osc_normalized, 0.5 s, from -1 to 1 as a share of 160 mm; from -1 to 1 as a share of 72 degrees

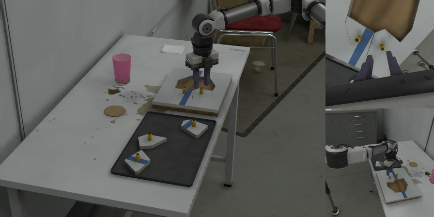R 756 49 830, 0 -1 -100, -42 -91 0, 33. Base. Camera -168 1555 1701, 52 -71 -48, -81 -59 0

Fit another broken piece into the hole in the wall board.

[-0.216, 0.446, 0.027, 0.000, 0.002, 0.530, 0.41, 0.000, 0.000, 0.000]
